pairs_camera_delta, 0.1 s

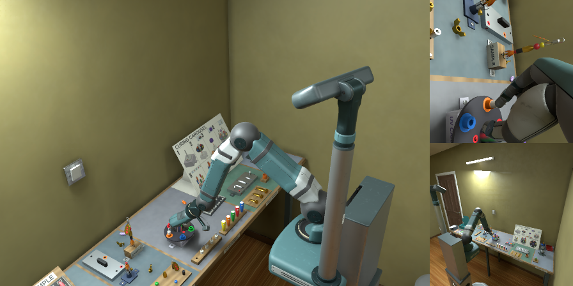R -147 365 1765, -1 57 82, -99 9 -7, 12, tips 15 27 124, 15 67 126, 6 42 72. Base. Camera 1317, -4 -86 -51

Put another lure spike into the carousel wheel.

position x=+46 y=+25 z=-13 rotation rx=+0.0 ry=-0.4 rz=-0.3 grip=-1 thumb thumb_x=+0 thumb_y=+0 thumb_z=+0 index index_x=+0 index_y=+0 index_z=+0 middle middle_x=+0 middle_y=+1 middle_z=+2 | base forward=+0 left=+0 turn_left=+0.0
